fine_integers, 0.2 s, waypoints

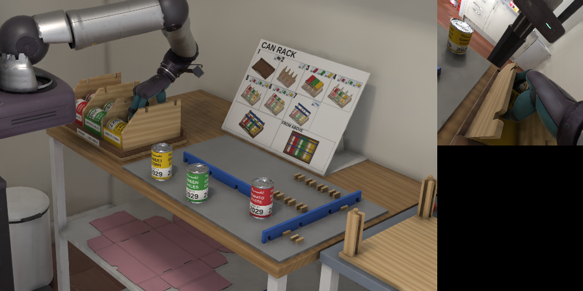R 457 92 897, -17 1 -98, -98 -5 17, 52, tips 15 11 124, 24 78 125, 7 78 126, -10 43 56, -22 42 51. Base. Camera -618 -1530 1662, 59 71 -39, 78 -63 4
45749,9155,89675,21916,-20784,-1969,5234,1468,1088,12437,2420,7825,12538,670,7820,12614,-1024,4288,5622,-2188,4156,5118,0,0,0

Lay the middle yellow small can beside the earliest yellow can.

45350,9194,90711,21919,-20790,-1981,6546,1468,388,12437,2420,8824,12538,670,8820,12514,-1024,4188,5822,-2117,4068,5176,-7,14,0
